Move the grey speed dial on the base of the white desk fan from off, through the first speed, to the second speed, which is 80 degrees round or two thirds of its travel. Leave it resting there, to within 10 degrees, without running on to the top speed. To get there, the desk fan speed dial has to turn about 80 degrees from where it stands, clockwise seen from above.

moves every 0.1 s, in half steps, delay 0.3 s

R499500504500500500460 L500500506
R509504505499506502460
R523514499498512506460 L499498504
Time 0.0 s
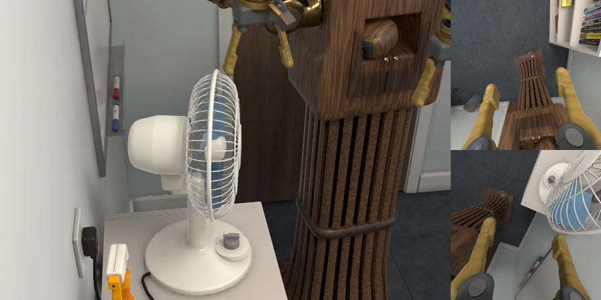C534 R514643527500600499404499473100e463611584 L606664532500600500404500473100e646585596

R544530495497524509467
R558542490493532515500
R566552486488538517500
R563558487484538518500
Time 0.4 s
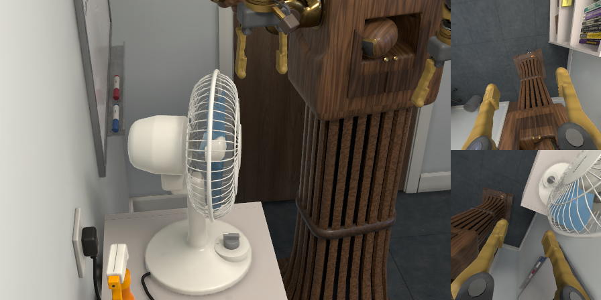C534 R516645526498600499403497477053e464610583 L605664532500600500404500473100e646585596

R555560487479536518500
R546562488477536518500e585462442
R538562487473534518500e587468440
R532564487471532518500e587474440
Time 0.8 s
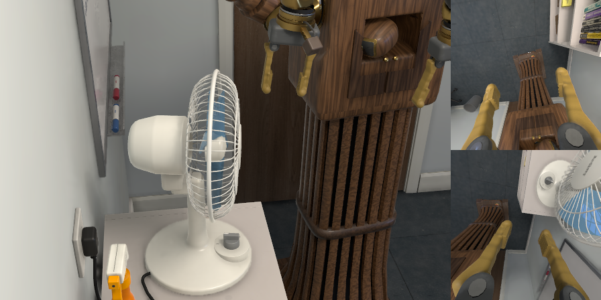C534 R528655523485599493401485501050e475599578 L606664532500600500404500473100e646585596

R525562487468528519500e590476444
R518562489467526518500e593482442
R512562489465524518500
R504564487463524517500
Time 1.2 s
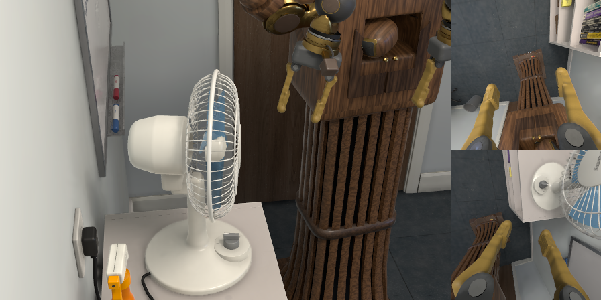C534 R534667520470594481406475524050e486593571 L606664532500600500404500473100e646585596

R498564487461522517500
R490566484461520517500e594518438
R482566484460518514500e588532437
R475568479458516513500e581546432
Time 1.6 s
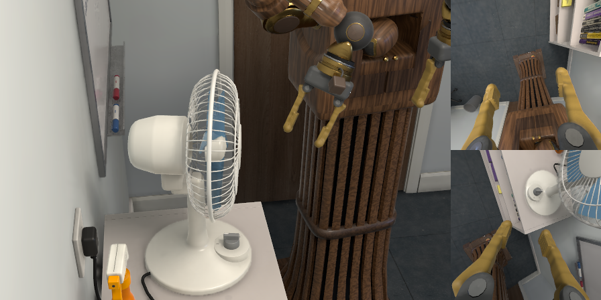C534 R536677517458585469413472540050e496590567 L606664532500600500404500473100e646585596

R464570475456512513500
R453574472454508510500
R436576464456504506500
R421576459457498503500
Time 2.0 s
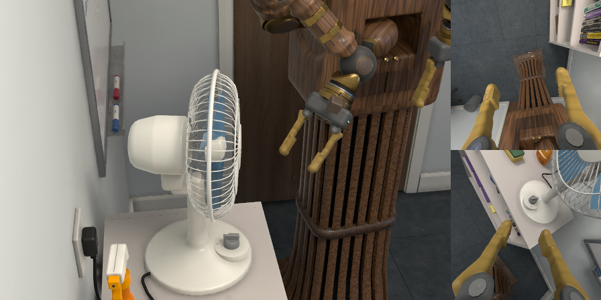C534 R533688514447572455421475556050e510592559 L606664532500600500404500473100e646585596

R411568456463492498500e480584453
R411556456470488494500
R422542462480486491500
R435528468486486491500
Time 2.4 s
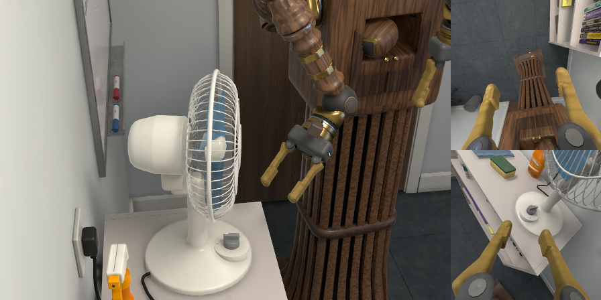C534 R522702507443556440422488562050e517602549 L606664532500600500404500473100e646585596

R456516481492488493500
R475506492
hold
hold
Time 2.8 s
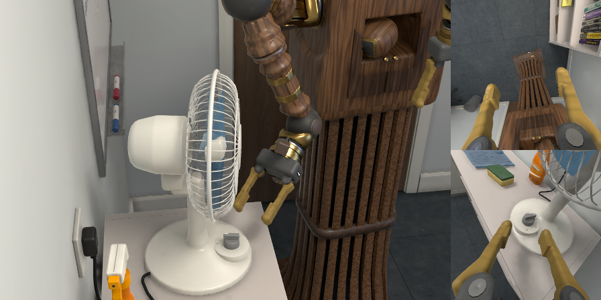C534 R509710499452550428417499556050e505612547 L606664532500600500404500473100e646585596

hold
hold
hold
R496496505
hold
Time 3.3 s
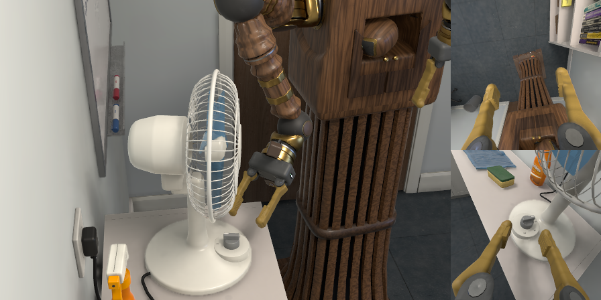C534 R508710499453550427416500554050e504612547 L606664532500600500404500473100e646585596

hold
R496498505
hold
hold
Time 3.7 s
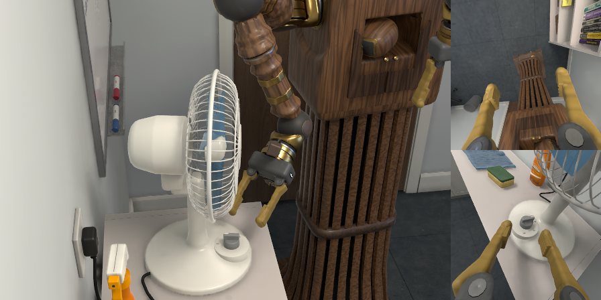C534 R508709499453550427416500554050e504612548 L606664532500600500404500473100e646585596

R490510492
R479520480
R469528467500502500500
R463526458
R467518460
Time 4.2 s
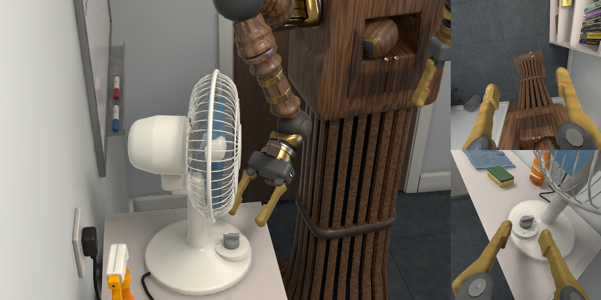C534 R508710499453550427416500554050e503612548 L606664532500600500404500473100e646585596

R473510468
R483504482
R490500492
hold
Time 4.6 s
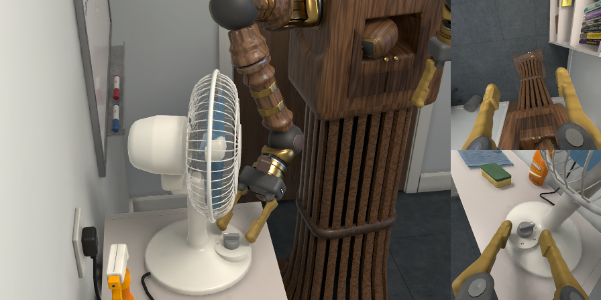C534 R502715491452550428417500555050e501616546 L606664532500600500404500473100e646585596

R497498501
hold
R497498503499500502473
hold
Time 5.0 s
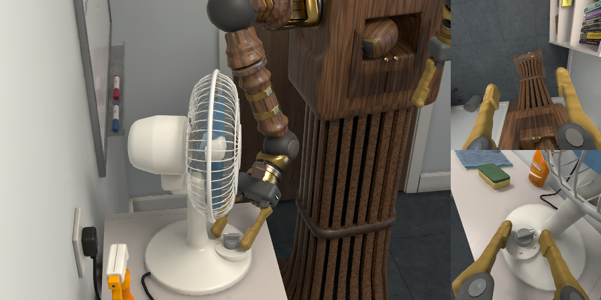C534 R500715489452550428417500555050e501617546 L606664532500600500404500473100e646585596

hold
hold
hold
hold
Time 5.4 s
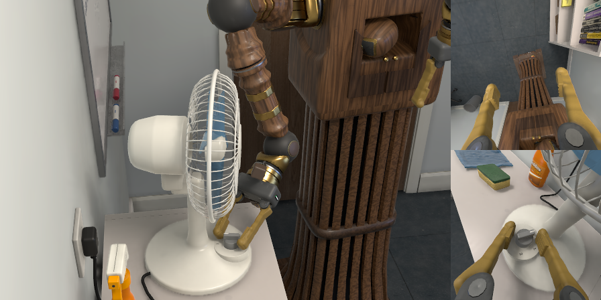C534 R500715488452550428417500555030e501617546 L606664532500600500404500473100e646585596

hold
hold
R498498506500510500500
R496498505500520500500
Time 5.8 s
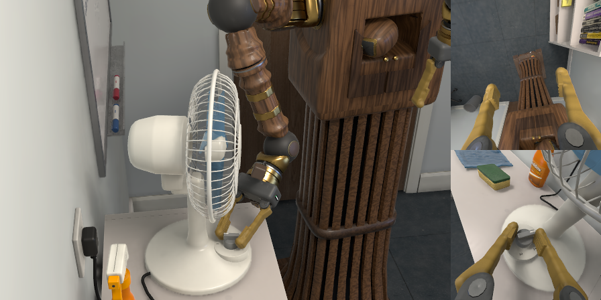C534 R500715488452550428417500555029e501617546 L606664532500600500404500473100e646585596

R496498507500532500500
R496498507500540500500
R496498507500544500500
R495498509500546500500
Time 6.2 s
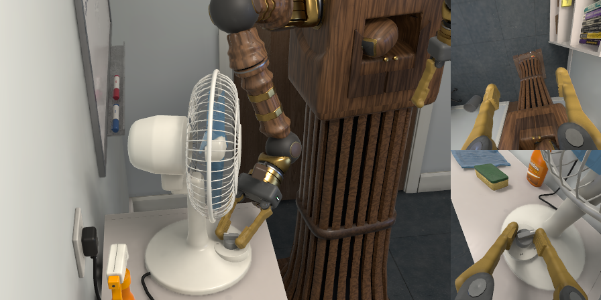C534 R500715488449550430419500559029e502617546 L606664532500600500404500473100e646585596

R495498509500546500500
R495498509499548502500
R495498509499548502500
R495498509499548502500
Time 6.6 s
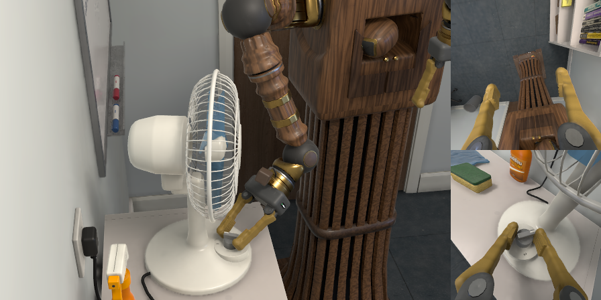C534 R500715489433550445437500577029e508619543 L606664532500600500404500473100e646585596

R494498511500546500500
R494496511500546500500e534558480
R494496511500546500500e532562481
R494496511499548502500e531568483
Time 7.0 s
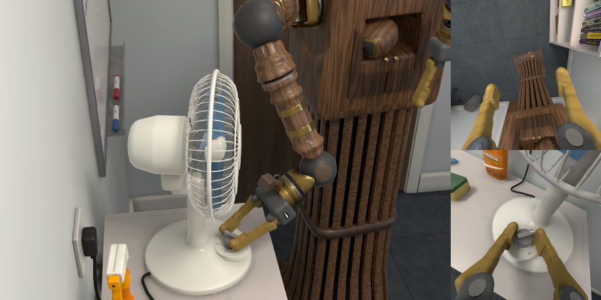C534 R500715489419550470465500594029e514624540 L606664532500600500404500473100e646585596

R494496513499548502500
R494496513499548502500
R493496515499548502500
R493496515499546502500
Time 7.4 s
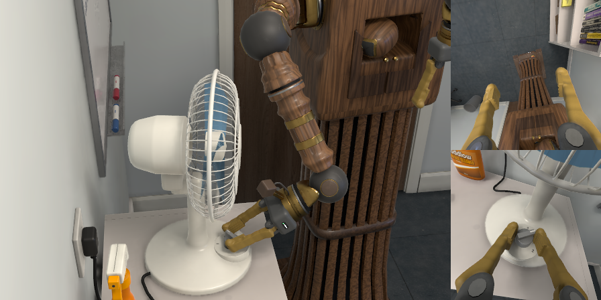C534 R500715490414551491489500599029e516628539 L606664532500600500404500473100e646585596

R493494515499544502500
R492494516501538503500
R494496517501530503500
R496496520503522503500
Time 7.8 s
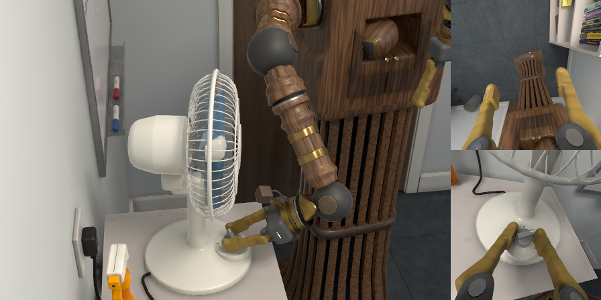C534 R500715490415550516518500598029e519636537 L606664532500600500404500473100e646585596

hold
R494498519502506501500
hold
hold
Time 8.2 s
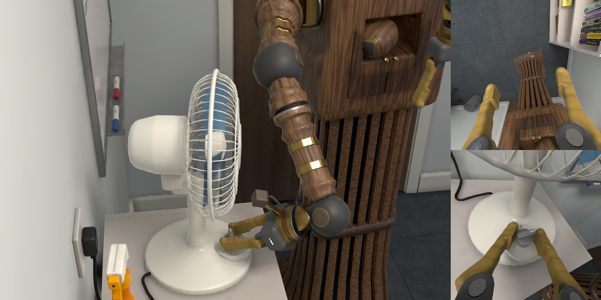C534 R500715491420550532537500593029e522643536 L606664532500600500404500473100e646585596

R498496518504500501521
R505494516504498501500
R520486509502492501500
R539478502502486501500
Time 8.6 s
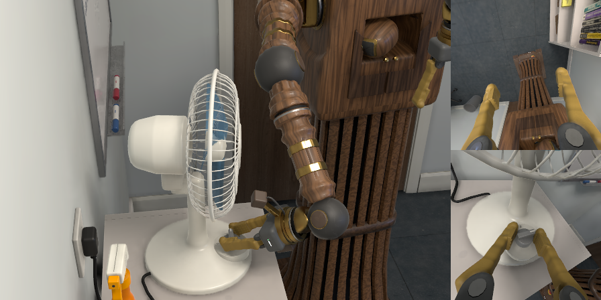C534 R500715491421550535540500592029e523644536 L606664532500600500404500473100e646585596

R563454502500478500500
R580434507500472500540
R576426519500472500540
R559434526502476501539
